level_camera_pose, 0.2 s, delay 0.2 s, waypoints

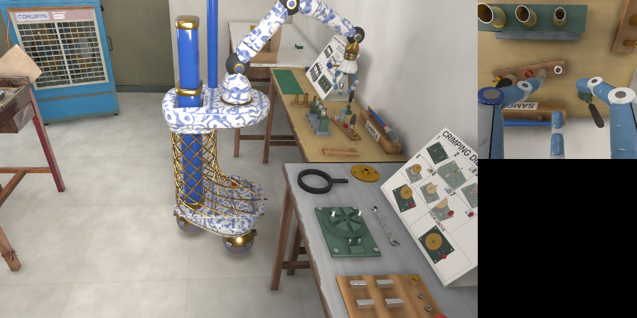R 522 601 1484, -2 100 -1, 43 1 90, 56, tips 0 -36 146, 31 18 146, -31 18 146. Base. Camera 1572, 2 57 82, 100 -4 0
R631650621498600499543501590056t500500500i500500500m500500500 B500500500

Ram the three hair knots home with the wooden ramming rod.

R651649645498600499542502591057t500501500
